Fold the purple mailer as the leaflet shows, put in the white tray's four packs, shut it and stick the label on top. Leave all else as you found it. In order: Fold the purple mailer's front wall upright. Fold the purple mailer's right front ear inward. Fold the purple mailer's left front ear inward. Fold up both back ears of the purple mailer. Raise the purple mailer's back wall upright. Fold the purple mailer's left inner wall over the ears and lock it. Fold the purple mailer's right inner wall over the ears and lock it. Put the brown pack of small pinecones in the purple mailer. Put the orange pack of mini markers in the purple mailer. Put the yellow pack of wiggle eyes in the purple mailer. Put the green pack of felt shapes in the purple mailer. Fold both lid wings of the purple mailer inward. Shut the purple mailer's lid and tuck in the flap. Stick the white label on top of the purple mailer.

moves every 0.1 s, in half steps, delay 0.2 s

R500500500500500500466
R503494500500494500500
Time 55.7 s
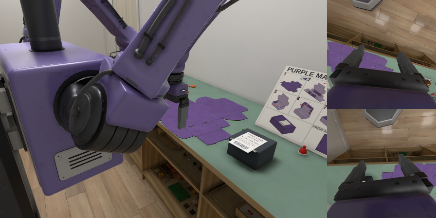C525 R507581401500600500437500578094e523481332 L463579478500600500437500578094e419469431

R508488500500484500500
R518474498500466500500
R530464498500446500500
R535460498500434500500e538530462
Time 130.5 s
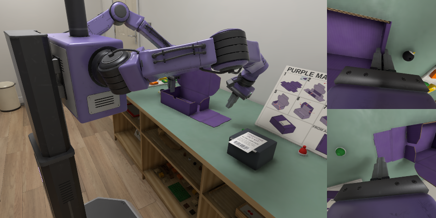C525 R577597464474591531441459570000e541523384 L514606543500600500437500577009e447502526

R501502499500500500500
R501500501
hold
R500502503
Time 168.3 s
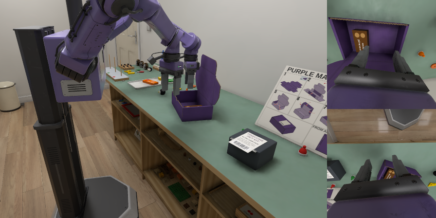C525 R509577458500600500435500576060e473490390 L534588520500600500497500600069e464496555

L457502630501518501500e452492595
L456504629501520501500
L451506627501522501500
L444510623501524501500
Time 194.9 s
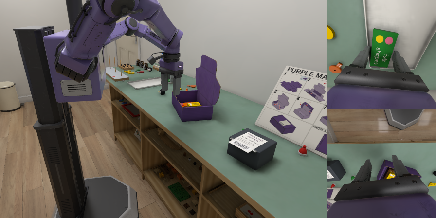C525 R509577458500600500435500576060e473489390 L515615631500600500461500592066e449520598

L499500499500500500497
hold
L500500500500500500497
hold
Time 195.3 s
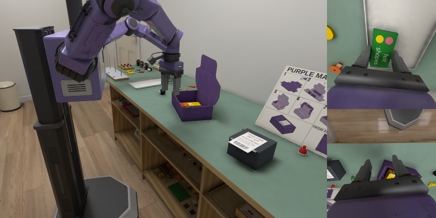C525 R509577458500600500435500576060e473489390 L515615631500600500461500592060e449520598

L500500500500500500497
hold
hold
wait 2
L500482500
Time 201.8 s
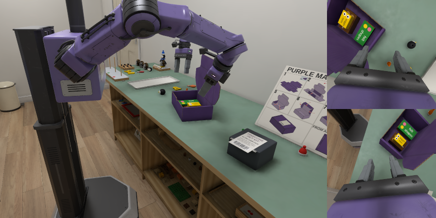C525 R546573453471584546562480576045e489504397 L528577547490594468430516569070e456496575

R566500532512572531500 L538484547467430524500
R561504543512570528500 L546486535467430524497
R547506544511558524500 L560492512467430524500
R534504534508540518500 L569498494468432522497
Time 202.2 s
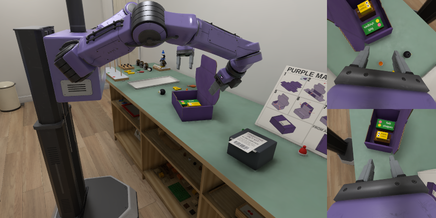C525 R558573456479575563591492540045e493510400 L534574556495584446405514529063e457504581

R518502519505522510500 L564502478474446519500
R509500508 L550502476482460513497
L529502484489478506500
L513500493496490502497
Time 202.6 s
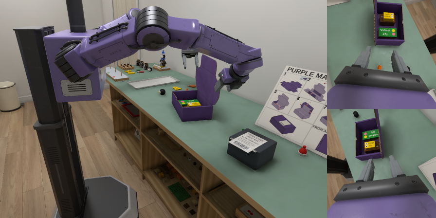C525 R564574462487571570598501518045e494511402 L546573555508573432401502490057e462510581

hold
L500500500501500499497
hold
L501500499500500500497
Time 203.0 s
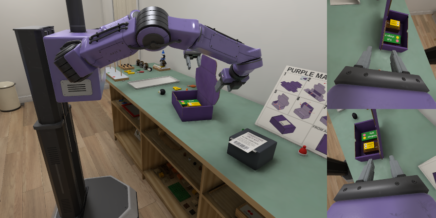C525 R564574462488570570599500517045e494511402 L548574554512571430402500483051e462511581

R499500499
L500500500500500500497
R499504504 L498504496
R498524523 L501524476
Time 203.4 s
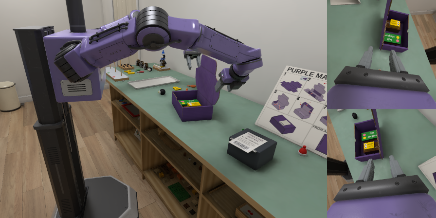C525 R564574462488570570598500517045e494511402 L548574554512571430402500483045e462511581

R494546544500498500500 L506544453
R494554553 L508554445
R494546547 L509546453500498500500
R495528528 L503528473
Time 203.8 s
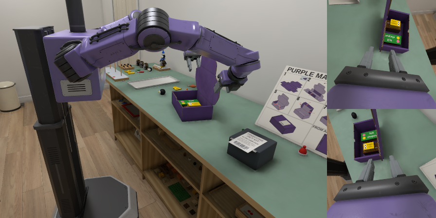C525 R563578467487571570598500518045e496513405 L549578549512571431401500483045e464512579

L500510489
hold
hold
R501500499500500500460 L500500500500500500460
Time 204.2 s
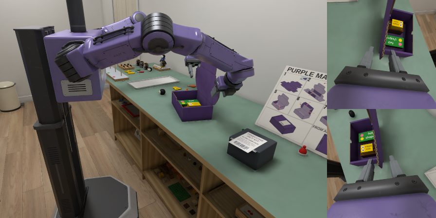C525 R563583472487571570598500518045e496514407 L550583544513571431402500482045e465513578

R501500499500500500460 L500500500500500500460
R500500500500500500460 L500500500500500500473
hold
hold
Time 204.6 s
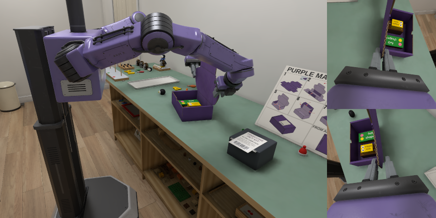C525 R563584472487571570598500518006e496514407 L550583544513571431402500482006e465513578

R500498500
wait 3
R497498500500508500500e492492485 L497500500500492500500
R493498499500518500500 L493498499500482500500
R486498500500534500500 L487498496500466500500
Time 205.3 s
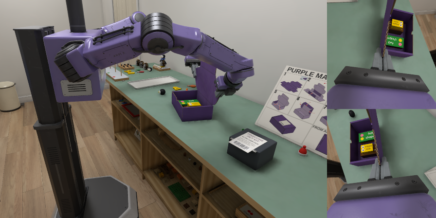C525 R563583472488571570599501517006e496514406 L550583544513571431402500481006e465512578

R480500501500546500500 L483498492500454500500
R479498502500554500500 L480498489500448500500
R477498503500556500500 L478498488500444500500
R478500506500558500500 L480500486500444500500
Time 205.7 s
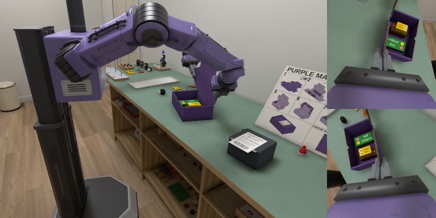C525 R560583471505570571600500492006e491506400 L547583543530571436410500457006e458503581

R478500509500558500500 L481502485500442500500
R479500511499556501500 L484502482500444500500
R478500512499556501500 L485500481499444501500
R481500515500556500500 L488500481499444501500
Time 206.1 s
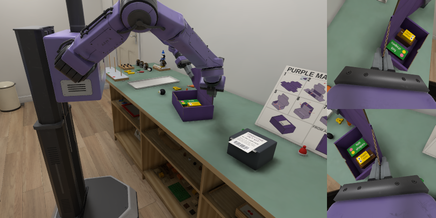C525 R557583472530570565591500458006e484496398 L544583541551570451430500428006e450494580

R481502515499556499500 L488500481500444500500
R482502516500556497500 L488502478501444499500
R484502517500556497500 L488502478500444497500e504490479
R482502519503556494500 L489502476500444494500
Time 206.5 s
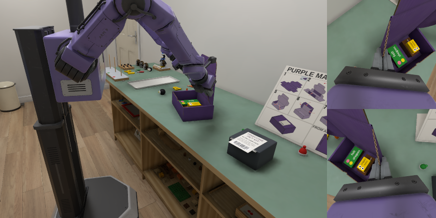C525 R553583474551570550570500429006e480489404 L542583538565570472460501409006e447489577

R484502520504556493500e494482571 L491502475500444492500
R482504519505556491500e498488575 L491504475498444490500
R484506520505556489500e500492585 L492506473498446487500
R484508520508554486500e504502583 L492508476497448483500
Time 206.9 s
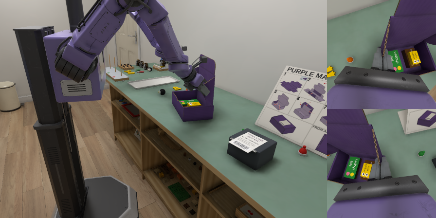C525 R551584477568567530542499409006e478485416 L540584535574567497494502400006e450488572

R482512519509550479500e505512588 L489512476498450476500
R481518512510540469500e510522589 L485518481499462466500
R476524508513526457500e511532596 L480524484503474456500
R475528504513512449500e514546599 L478528488506488447500
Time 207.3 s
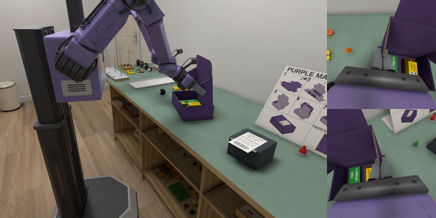C525 R548586480582557510511501401006e479487431 L538586531580557520524499403006e458490561

R475530501513504446500e521564597 L477534492508496445500
R477532498511500444500e527582591 L480536492510500443500
R480534498510500446500e529598585 L481536491508500445500e555586392
R486530498509500456500e523592566 L487532490507500455500e546588425
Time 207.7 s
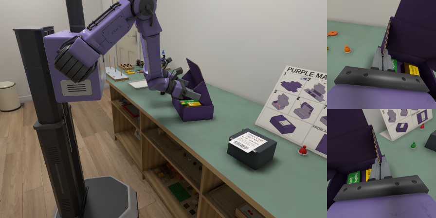C525 R543591480596527509507506400006e483497448 L534591530593528526529495404006e467498543

R489522500506500467500e515572545 L490524493505502466500e533574459
R494510500504500481500e509542522 L493514496504502481500e518544478
Re504518507 L496508496
hold
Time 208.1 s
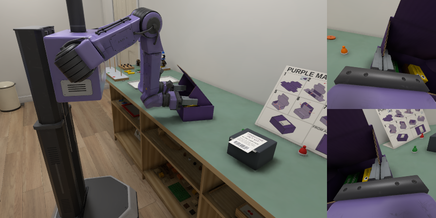C525 R541595480599505510509509401006e486511457 L532595529596505526527492404006e474511533

R500498500
hold
hold
hold
L500502497500500500514
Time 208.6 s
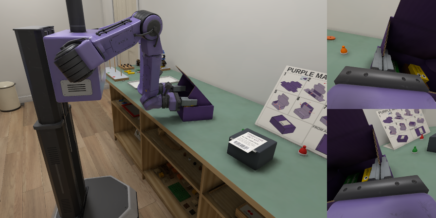C525 R541595480599504510509509401006e486511457 L532595529596504526527492404006e474511533

hold
hold
R500500500
L491500497
L473500494e502502504
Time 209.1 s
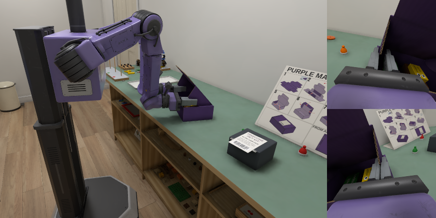C525 R541595480599505510509509401006e486511457 L532595529596504526527491404020e474511533

L445498492e502502510
L413498493e505506513
R500500500499500499500 L416498519e503506517
R500500497496498499500e504502496 L447500565e504500534
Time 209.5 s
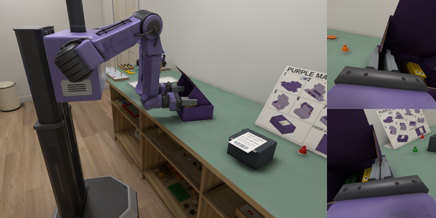C525 R541595480599505510509509401006e486511457 L526595528596504526527492404020e474512534

R500500497494494497500e507502490 L501500595506510505500e496482565
R501500496493494499500 L554498595515528517500e480458597
R501500496493492499500e510502487 L582490577523544528540e459434610
R501500496494492497500e510502487 L582482558529556536500e439416602
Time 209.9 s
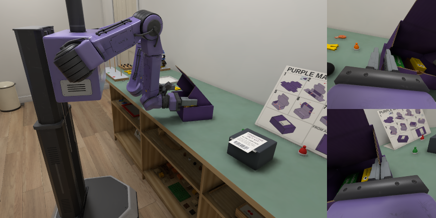C525 R541595480599504512512506401006e487511455 L519595538597505523523494403020e474509544

R501500496494492497500e511504486 L562468539534562540500e420400576
R500500494494494497500e508504486 L533454517535566544500e401394555
R498500496494496497500 L509442503537568546500e380400569
R500500497496498499500 L493436493537570546500e364426606
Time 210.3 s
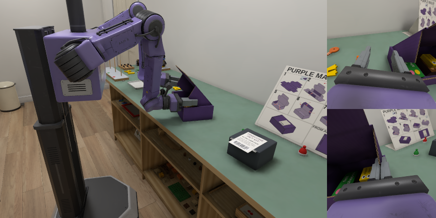C525 R541595479598504517517502401006e488511453 L533592548597525492488513402060e461493559

L489444495534560540500e372468630
L492460500525544529500e397514636
L497476494516530521500e417572655
R500500500 L503480494512522514500e426624669
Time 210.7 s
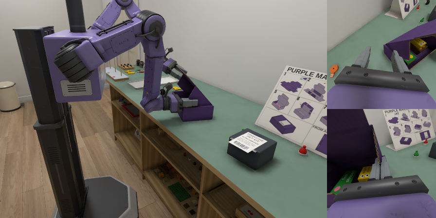C525 R541595478598504518518499402006e489511452 L532581547577553465447523418060e439485578

L501478499513520512500e437650652
L499476510512518511500e452636606
L495476509513520512500e475592559
L494470503519532521500e503544520
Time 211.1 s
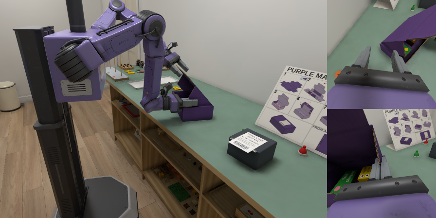C525 R541595479598504518518499402006e489511452 L532578546567563459434524429060e428506604

L494454495526548533500
L492442485531562540500
L489432476532568544500
L491434448528558537500
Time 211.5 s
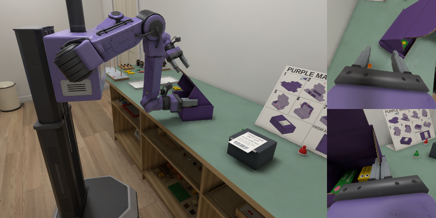C525 R541595479598504518518499402006e489511452 L531571547547576456418521448060e432510604

L495442415521542525500e576452423
L499460387512524514500e564460426
L506480374e555470430
L513498372e555476430
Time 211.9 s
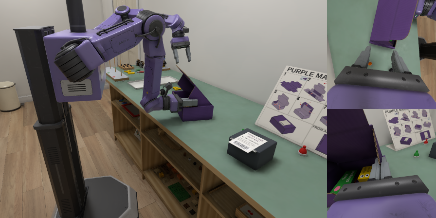C525 R541595479598504518518499402006e489511453 L530560537516590459402508480060e446502591

L517510374e553486429
L518514391e546492436
L515514418e535496448
L508508450e520498470
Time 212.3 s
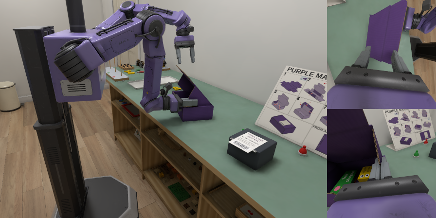C525 R541595479598504518518499402006e489511452 L532559514513591460402506483060e455499579

L504504479
hold
hold
hold
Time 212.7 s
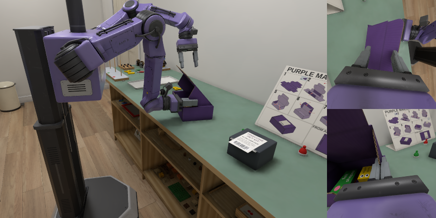C525 R541595478598504518518499402006e489511452 L534561506513590459402507483060e458498575

hold
L499516501501502499500
L494532503501502496500
L486544500501502493500
L480544501502502489500
